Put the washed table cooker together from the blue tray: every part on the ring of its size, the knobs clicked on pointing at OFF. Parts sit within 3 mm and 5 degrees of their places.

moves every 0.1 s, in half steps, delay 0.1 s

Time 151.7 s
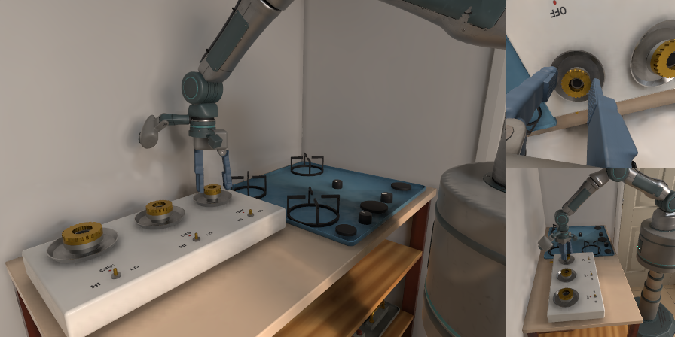C516 R472570449495600495404494474053e539447408

R544454500499488501500
R573480503499482501500
R596502504501476501500
R606510503501472501500
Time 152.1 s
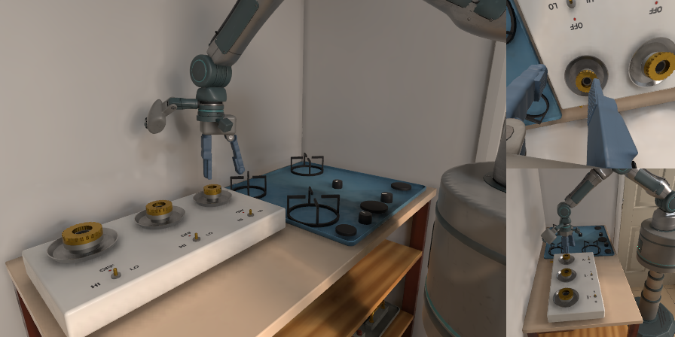C516 R480563449495600495406493467079e544439408

R612514500500472500500
R612514503500472500500
R612516503500472500500
R612514503500472500500
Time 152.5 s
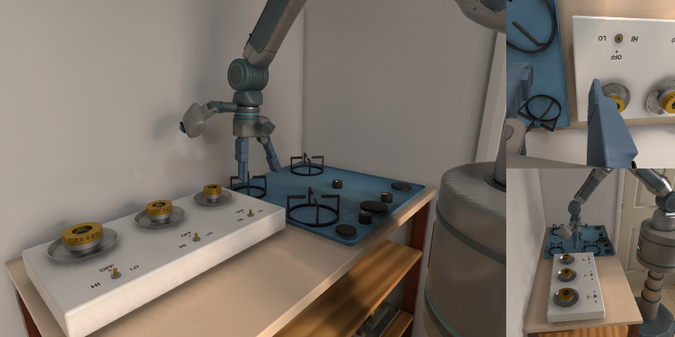C516 R505567450494600494416492447083e556430411

R612514503500472500500
R612514503500472500500
R612516503500472500500
R612516503500472500500
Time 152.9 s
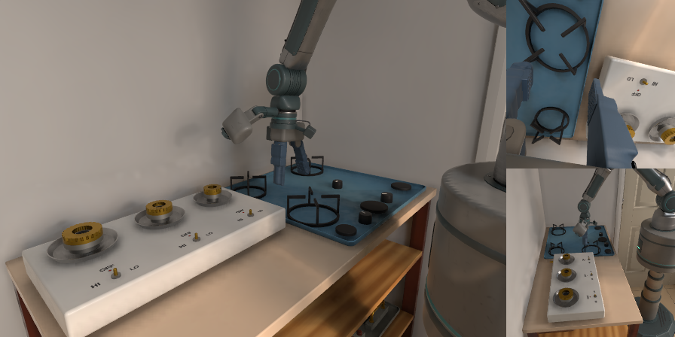C516 R525570450494600493427491432083e564426414

R610516502500472500500
R610514502500472500500
R610514502500472500500
R612516503499472499500
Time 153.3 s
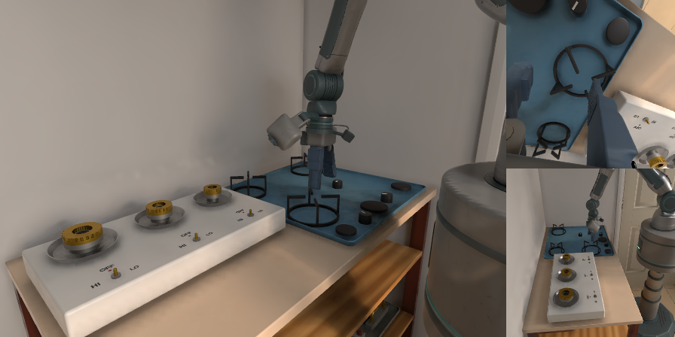C516 R550574451494599492444490418083e577424420

R610520502499472499500
R608526502501472499500
R605530501501472499500
R596530501499474499500
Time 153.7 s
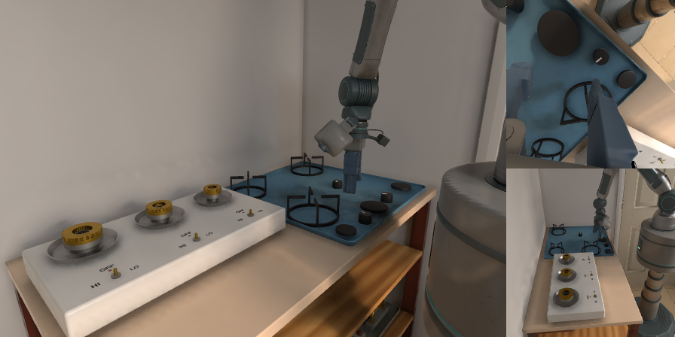C516 R573578452495599490462489408083e589425427

R572524502499482499500
R547518500500488497500
R520508498
R506502497
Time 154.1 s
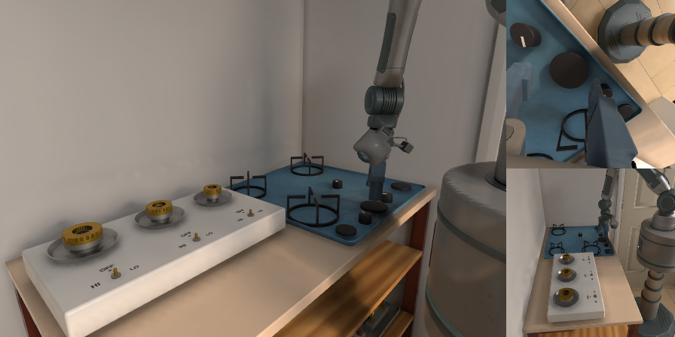C516 R586583452496599489473489404083e595428431

R500498497
R500498497500500500500
hold
hold
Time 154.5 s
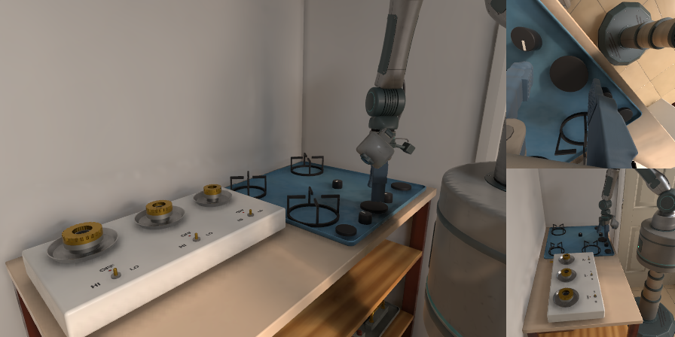C516 R587584452497599489474489404083e595428432

hold
hold
R497498497
R496498496
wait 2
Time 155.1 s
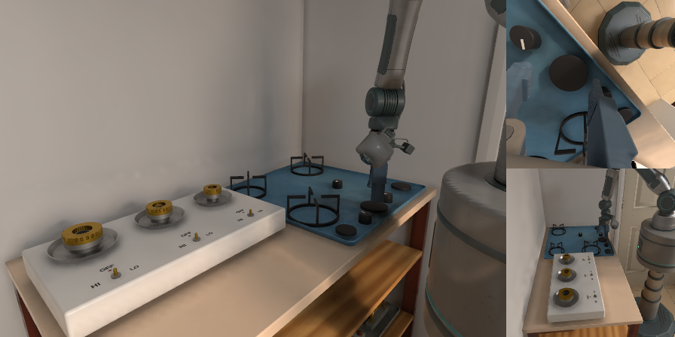C516 R586584452497599489474489404083e595428432

hold
R500512497
R499528496
R499542496
R499542496
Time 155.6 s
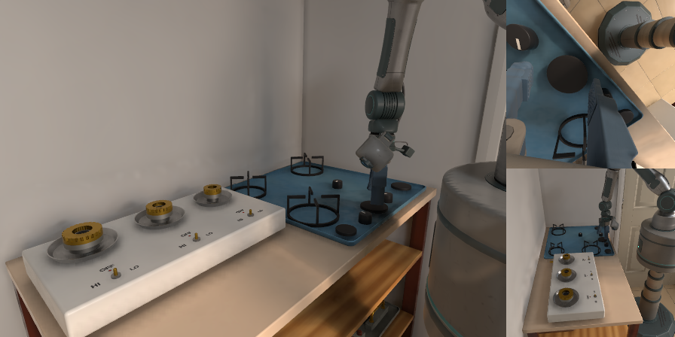C516 R586588452497599489474489404083e594433435

R499532499
R499518499
R500508497
R500502497
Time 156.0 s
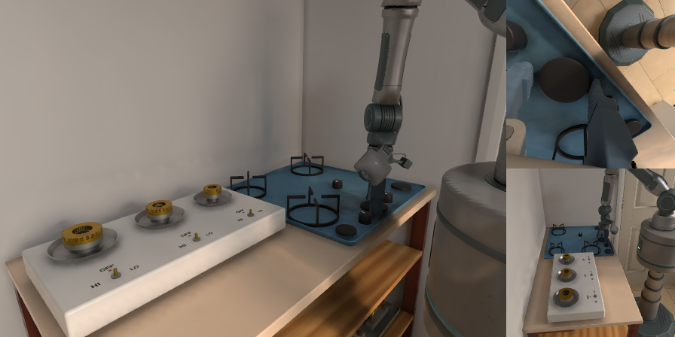C516 R586594452497599489474489404083e593437438

R500500497
R500500497500500500488
hold
hold
hold
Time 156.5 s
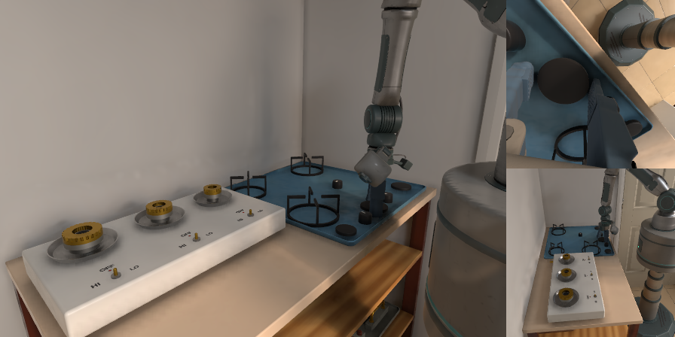C516 R586594452497599489474489404073e593437438

R500500497500500500497
hold
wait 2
R499484496
R495466494501498501500
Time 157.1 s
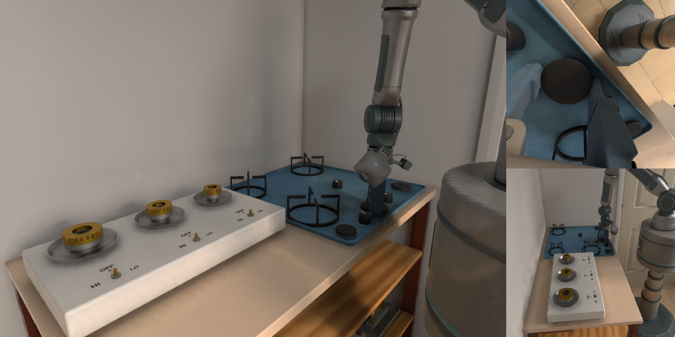C516 R586594452497599489474488404073e593437438

R474440486501492501500
R451422477501482499500
R426422464501474499500
R411434457500468500500
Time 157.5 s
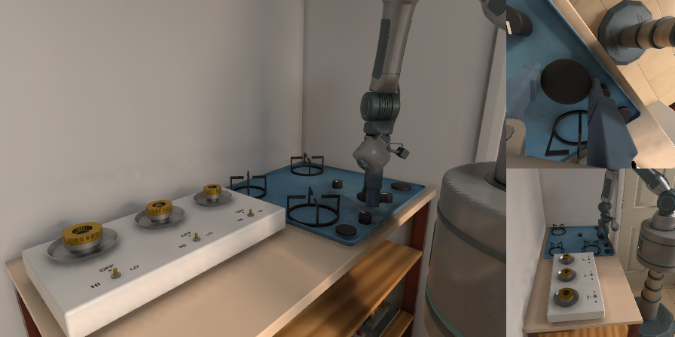C516 R581584450498599489480489403073e590428430

R401452455500466500500
R396468452500464500500
R392480450499462501500
R392484450499462501500
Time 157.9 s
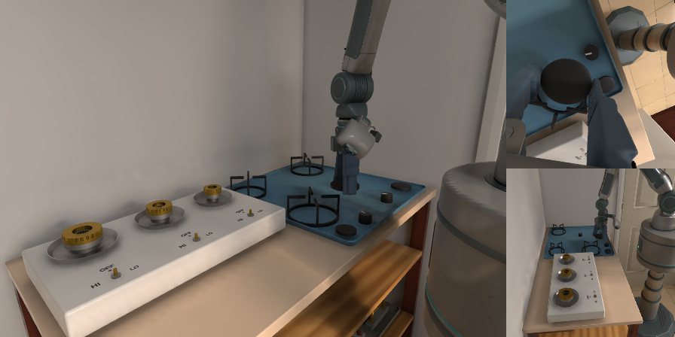C516 R562574441501599490504490401073e578421417

R392484450499462501500
R392486450499462501500
R390486452500462503500
R392486450500462503500
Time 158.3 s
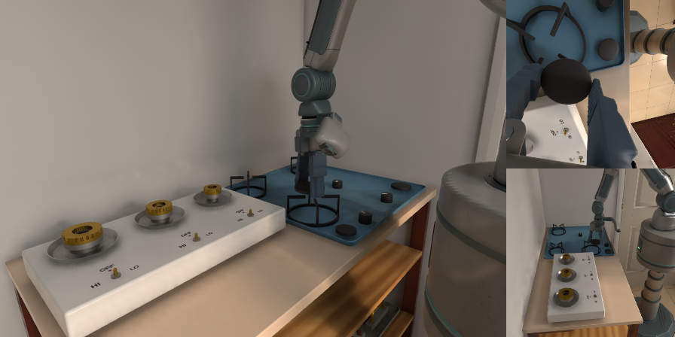C516 R536571429505599490534488407073e562421405

R392486450500460503500
R393488452499460501500
R393488452499462501500
R393486452500462503500
